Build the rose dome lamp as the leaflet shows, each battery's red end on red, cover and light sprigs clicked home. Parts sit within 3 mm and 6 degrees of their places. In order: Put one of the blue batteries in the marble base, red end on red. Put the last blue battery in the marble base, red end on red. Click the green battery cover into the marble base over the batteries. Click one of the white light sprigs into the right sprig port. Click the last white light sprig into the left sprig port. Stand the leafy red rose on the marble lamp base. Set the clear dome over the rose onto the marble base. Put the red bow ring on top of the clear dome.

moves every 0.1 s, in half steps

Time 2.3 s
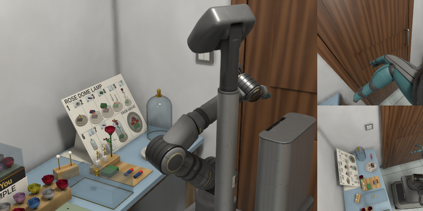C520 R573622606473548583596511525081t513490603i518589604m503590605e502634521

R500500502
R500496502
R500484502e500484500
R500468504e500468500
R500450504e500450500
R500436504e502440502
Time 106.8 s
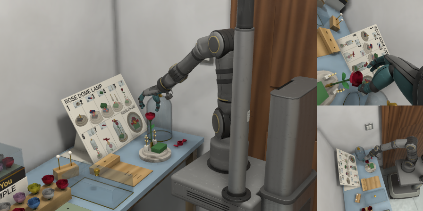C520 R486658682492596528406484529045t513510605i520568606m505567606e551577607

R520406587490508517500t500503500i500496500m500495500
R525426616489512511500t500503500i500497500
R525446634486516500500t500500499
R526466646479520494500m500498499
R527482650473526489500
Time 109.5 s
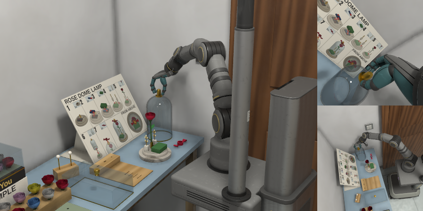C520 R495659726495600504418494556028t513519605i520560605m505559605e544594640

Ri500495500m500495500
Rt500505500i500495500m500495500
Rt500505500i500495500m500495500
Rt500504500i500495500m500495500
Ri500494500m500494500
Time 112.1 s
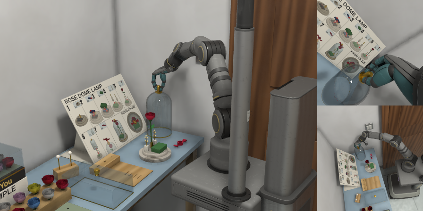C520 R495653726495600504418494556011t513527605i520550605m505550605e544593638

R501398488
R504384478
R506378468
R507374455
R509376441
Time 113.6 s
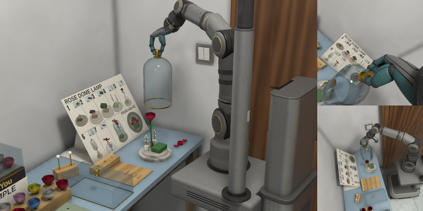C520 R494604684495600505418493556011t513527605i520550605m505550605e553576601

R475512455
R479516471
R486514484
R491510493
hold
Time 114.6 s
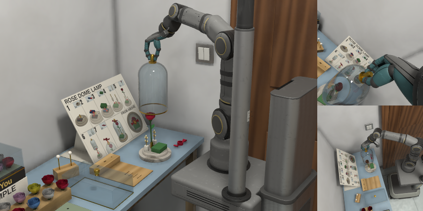C520 R490607677495600504418494556011t513527605i520550605m505550605e555576597

hold
R500500502
hold
hold
Ri499493498m500493498
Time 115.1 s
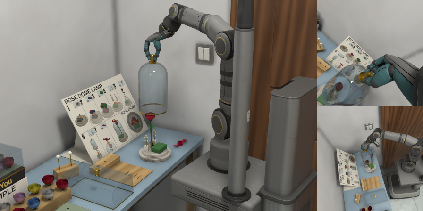C520 R490607678495600504418493556011t513527605i520550605m505550605e555576597

R500498502
hold
hold
R502510502498500498500
R502522502496500496500
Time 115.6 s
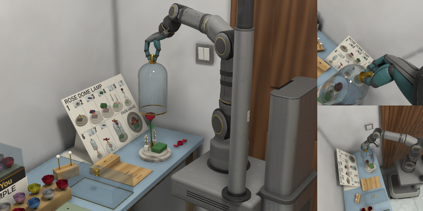C520 R490607678495600504418494556011t513527604i520550605m505551606e555576597

R504538500
R502550500496500498500
R502564500
R502578500
R502590500
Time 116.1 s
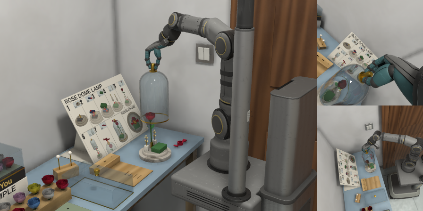C520 R490617678497600502418496556011t513527604i520550605m505551606e555576597

R502598500
R502598502
R500596502
R500586502
R500574500m499492496
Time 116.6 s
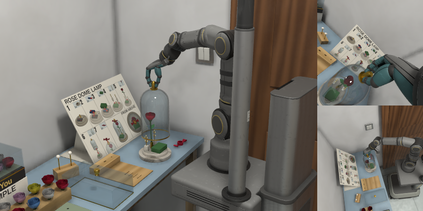C520 R491636678497600502418496557011t513527604i520550605m505551606e555576598

R500556500
R500542500500500498500
R500524500
hold
hold
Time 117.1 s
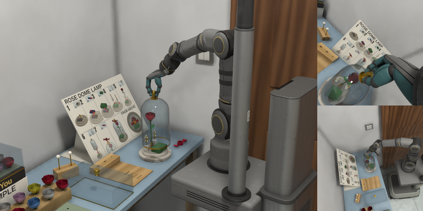C520 R491645677498600502418497557011t513527604i520550605m505550606e554576600

hold
hold
R500500502
R500504502
R500510502
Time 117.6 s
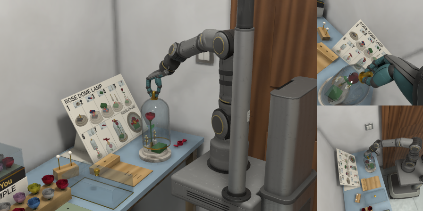C520 R491645678498600502418497557011t513527604i520550605m505550606e554576600

R500512502
R500514502
R500514502
R500514502
R500514500
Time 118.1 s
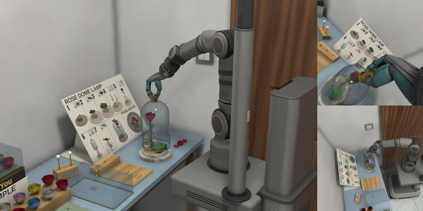C520 R491648678498600502418497557011t513527604i520550605m505550605e553576601

R498512502
R498512502
R498512502
R500512502
R500514502
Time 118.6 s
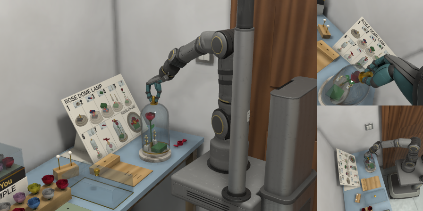C520 R490651678498600502418497557011t513527604i520550605m505550605e552577602

R500514502
R500514500
R500518500
R498500502
hold
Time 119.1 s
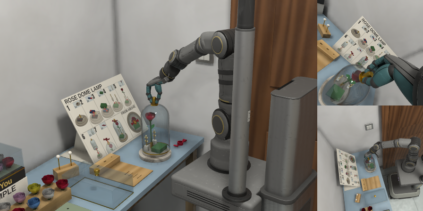C520 R491652678497600503418496557010t513527604i520549605m505549605e552577602

R498498504
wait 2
R500500502
hold
R500502500
R500506500
R498510500t500515495i499493497m501494497
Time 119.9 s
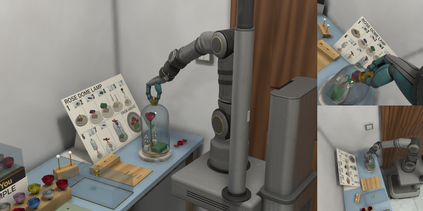C520 R490651678498600502418497557011t513527604i520550605m505550605e552577602

R498514500
R498514502
R500512500
R500510500
R500510500
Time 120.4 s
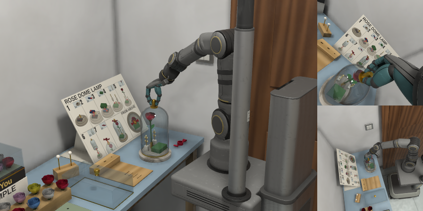C520 R490654678498600502418497557011t512527604i520549605m506551605e552577603

R500508500
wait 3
Rt501510497i499496498m499495498
R500500502t500502500i500499500m500499500
Rt500499500i500501500m500501500
Rt500498500i500501500m500501500
Rt500498500i500502500m500502500
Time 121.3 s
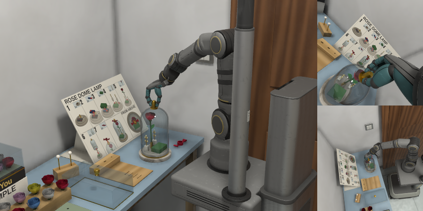C520 R490655677498600502418497557015t512525605i521551605m506552605e552577603

Rt500498500i500503500m500503500
Rt500494500i500508500m500508500
Rt500493500i500509500m500509500
Rt501494500
Ri499504500
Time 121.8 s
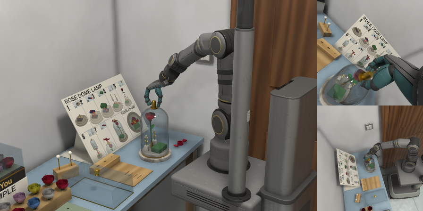C520 R490655677498600502418497557031t512518605i521560605m506561605e552577603

hold
R500490500
R500474500
R509458509t500496500i500504500m499504500
R531452530502502498500t500494500i500506500m499505500
R556464555504502496500t500495500
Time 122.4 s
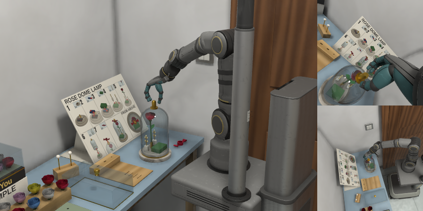C520 R491650678498600503418497557038t513514605i520565605m505565605e553577602

R576494573505502493500m500502500
R583530580503502488500
R583562580502502482500
R576586573499502478500
R565604566495500473500
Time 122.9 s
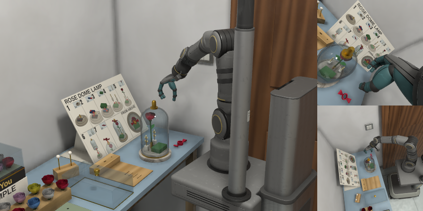C520 R507655693506600504418502558043t513512605i520567605m505567605e551578610

R554618555495500473500
R543628545497500475500
R534632534504500484500
R527634525514500500500
R520626514521500510500
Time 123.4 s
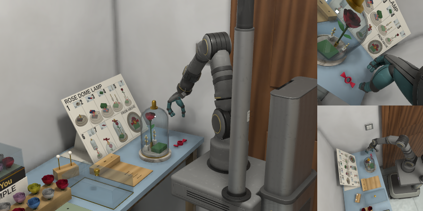C520 R515680702519598504419513557043t513512605i520567605m505567605e547584626

R517608506522500515500
R514588500519502512500
R510572497515502512500
R506552501515500512500
R501540506513500512500
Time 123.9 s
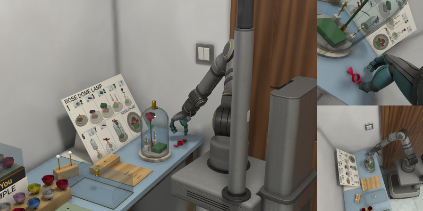C520 R518699702511598515419500558043t513512605i520567605m505567605e570596640

R499526510
R497518506
hold
R500504502502500500500
hold
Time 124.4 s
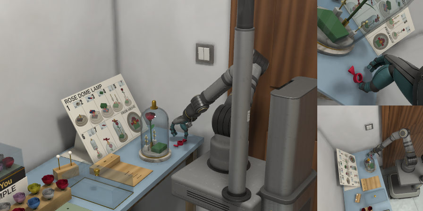C520 R518703703508598519419495558043t513512605i520567605m505567605e582606644

R500500500
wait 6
R498500500
hold
hold
R498516500500502500500t500503500i500499501m500499500
R498534502t500507499i500497500m500497499
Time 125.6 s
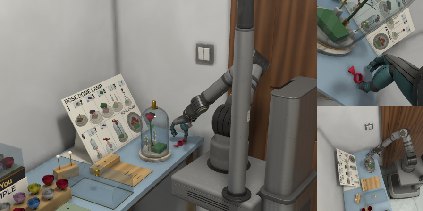C520 R518703703508598520419495559043t513512605i520567605m505567605e583606644

R500548502t500502500i500499500m500499500
R500550502500502500500i500499500m500499500
R500536502
hold
Rt500499500
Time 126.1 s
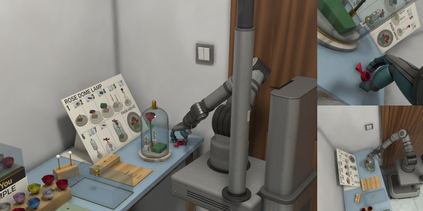C520 R518711703508598520420495560039t513514605i520566606m505565605e586615648

R498502500
Rt500503500i500497500m500497500
Rt501505500i500495500m500495500
Rt501505500i500495500
Rt501505500i500494500m500495500
Rt501505500i500494500m500495500
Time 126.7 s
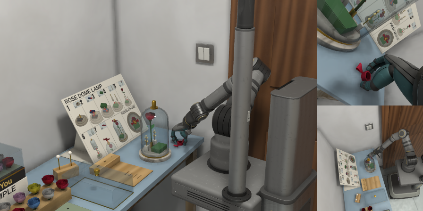C520 R518711703508598520420495560031t512516605i520560606m505560605e586614648

Rt501505500i500494500m500495500
Rt501506500i500494500m500495500
Rt501506500i500494500m500495500
Rt501504500i500494500m500495500
Rt501505499i500498499m500499499
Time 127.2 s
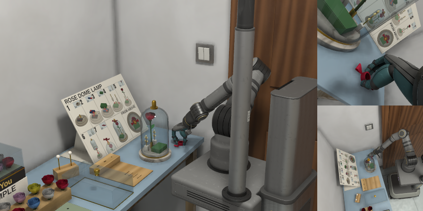C520 R518711703508598520420495560022t512519605i520552606m505554606e586614648

Rt502511497i499497498m500498498
Rt502517496i499495498m500496498
Rt502517496i499494498m500494498
Rt502515496i499492498m500493498
hold
hold
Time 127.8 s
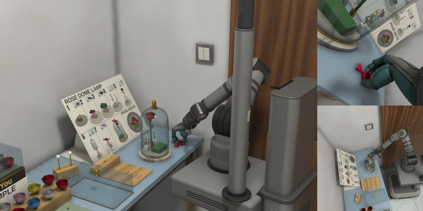C520 R518711703508598520420495560020t512521605i520553606m505554605e586615648

R500482500
R500458500502498500500e496464481
R498422500504496502500t502512497i499493498m500494498e486430464
R496392496506494505500t501510498i499494498m500495498e476406445
R493370493507494509500e468390426
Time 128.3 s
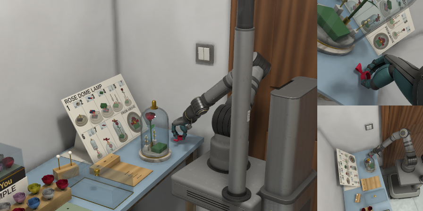C520 R518702703507597521419493558020t512521605i521553606m506554605e584606643

R489358487507494511500e460388411
R484354484509494513500t501512497
R478354479507492513500t502514497i498493498m499494498
R469356472505492509500t502515496e393400377
R462360465
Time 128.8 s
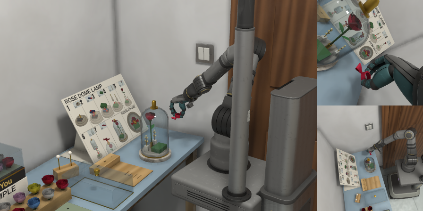C520 R514674700498596526418484554020t512521605i520553605m505554605e573585624

R451366456498496498500
R443374449495496493500
R430384440493496489500
R419398430491496487500
R412424422491498487500e415510400
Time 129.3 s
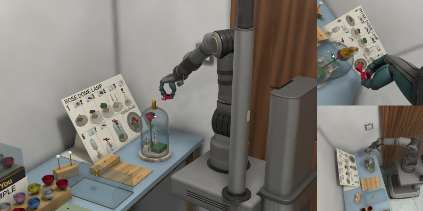C520 R503649690501597524415488552020t513521605i520553606m505554605e549576599

R410452421491498489500e429516415
R425488433t501512497
R445512453496500496500t501514496
R469520474498500498500i499492497m500493497
Rt500510498i499494498m501495498
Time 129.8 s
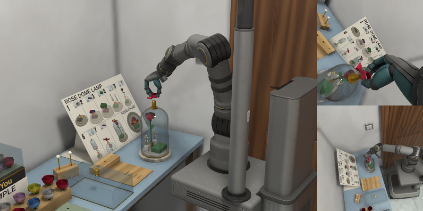C520 R490645678506598521415494552020t512521604i520553606m505554605e540579588

hold
hold
Rm500496498
hold
hold
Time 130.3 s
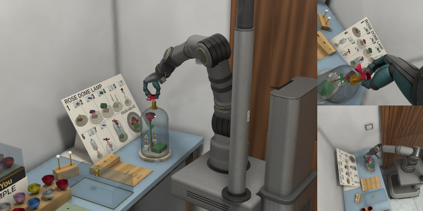C520 R489646677506598521414495552020t512520605i520552605m506554605e540579588

hold
hold
R502500502
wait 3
R502504502496502500500
R502510502492502501500
R502516502t502511498
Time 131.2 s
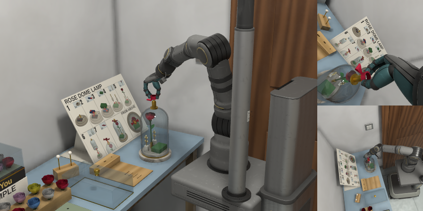C520 R489647677506598519415495552020t512520605i520552605m506554605e540579588

R502520504
R502524502
R500526502
R502530502
R500532502
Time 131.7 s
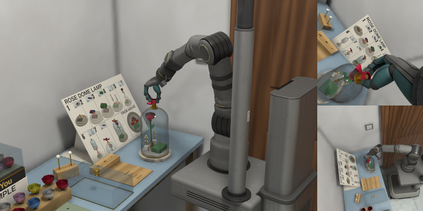C520 R490651677506598517415496552020t512520605i520553605m506554605e542578592

R500528502
R500522502
R500514500
hold
hold
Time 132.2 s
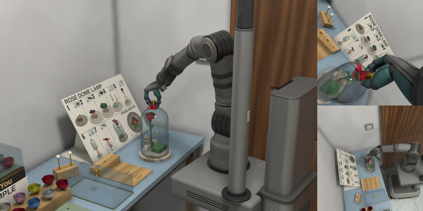C520 R490656677506598517415496552020t512520605i520553605m506554605e544577595

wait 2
Rt501506499i500497499m500498499
Rt501500500i500499500m500499500
Rt500499500i500501500m500501500
Rt500498500i500502500m500502500
R500500502t500498500i500503500m500503500
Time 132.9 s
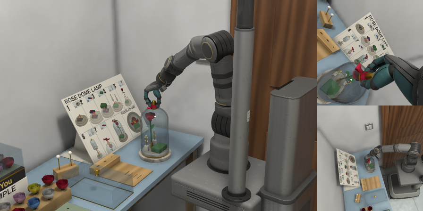C520 R490656677506598517415496552024t512519605i520554605m506555605e544577595

Rt500497500i500503500m500503500
Rt500494500i500509500m500508500
Rt500496500
hold
Rt500500499
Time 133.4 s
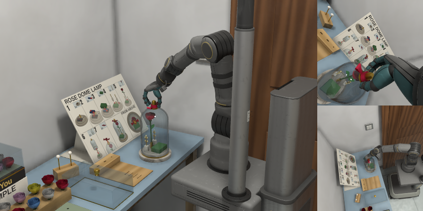C520 R490656677506598517415496552037t512514605i520563606m506563605e544577595

hold
hold
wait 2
R500480502
R502460502t500498500i499503500m500503500
R512436499t500494500i499507500m500507500
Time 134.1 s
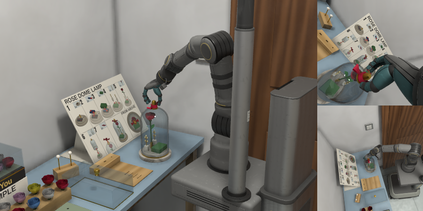C520 R490652678506598517415496552040t512513604i520565605m506565605e543578594

R530426497502500504500e479510439
R563428493505500513500i500504500e488512428
R594438491510500519500
R614448487511500525500
R620456488513500526500
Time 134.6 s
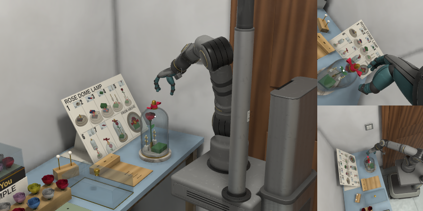C520 R504640676496598521416485552050t512508604i520570606m506571605e541580581

R606466488511500523500
R584476491508500517500
R553486496505500511500
hold
R510498501
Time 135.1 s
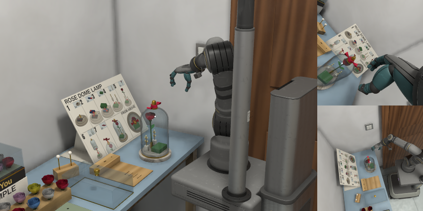C520 R517636674487596526418474551050t512508604i520570606m506571605e543581575

hold
hold
hold
hold
hold
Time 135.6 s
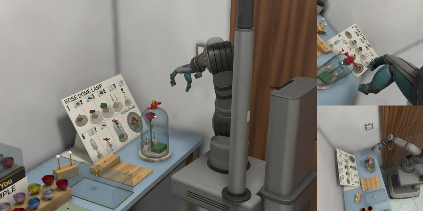C520 R517636674487596526418475551050t512508604i520570606m506571605e543581575

hold
hold
hold
hold
hold
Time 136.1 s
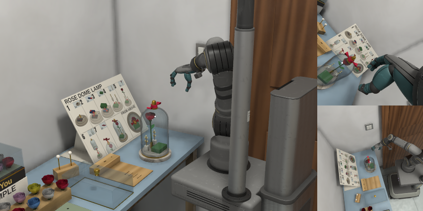C520 R517636674487596526418475551050t512508604i520570606m506571605e543581575

done
